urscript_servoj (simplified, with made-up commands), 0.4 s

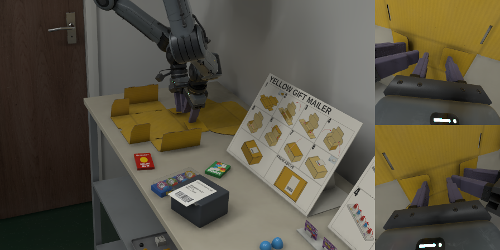R joints 11 16 -60 71 -36 -39 90, 283 8 40, 0 34 -94, -2 94 34, 44. L joints 2 21 -43 75 -39 -39 78, 285 84 30, 0 -33 -95, -1 95 -33, 44. Torso joints 744. Base. Camera -462 -1616 863, 37 82 -44, 92 -40 4
right: servoj([0.1994, 0.2762, -1.0401, 1.2471, -0.6254, -0.6757, 1.5698])
right: rq_move(134)
left: servoj([0.0334, 0.3632, -0.7484, 1.3048, -0.6813, -0.6817, 1.3653])
left: rq_move(136)
set_torso([0.744])
set_base([0.000, 0.000, 0.0000])

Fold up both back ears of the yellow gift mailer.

right: servoj([0.1924, 0.2786, -1.0293, 1.2761, -0.6361, -0.6971, 1.5781])
left: servoj([0.0147, 0.3812, -0.7248, 1.3666, -0.7231, -0.6961, 1.3982])
set_base([0.000, 0.000, 0.0002])
